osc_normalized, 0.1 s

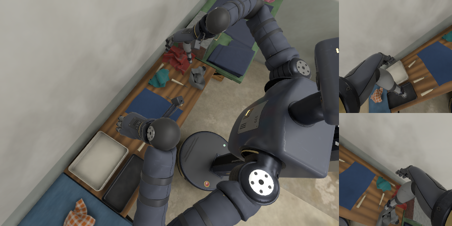R 499 -104 363, 0 0 -100, 100 0 0, 96, tips 15 -12 123, 21 106 124, 4 106 125, -13 107 122, -28 104 102. L 451 255 352, 0 0 -100, -100 0 0, 96, tips 15 12 123, 21 -106 124, 4 -106 125, -13 -107 122, -28 -104 102. Base. Camera 311 347 876, 14 -35 -92, -85 -52 7

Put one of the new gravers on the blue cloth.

[0.000, 0.000, 0.000, 0.000, 0.000, 0.000, -1.00, 0.000, 0.000, 0.000, 0.000, 0.000, 0.000, 0.000, 0.000, 0.000, 0.000, 0.000, 0.000, 0.000, 0.000, 0.000, 0.002, 0.001, -0.036, 0.000, 0.000, 0.000, -1.00, 0.000, -0.006, 0.000, 0.000, 0.000, 0.000, 0.000, 0.000, 0.000, 0.000, 0.019, 0.000, 0.000, 0.012, 0.006, 0.000, 0.000, 0.000]
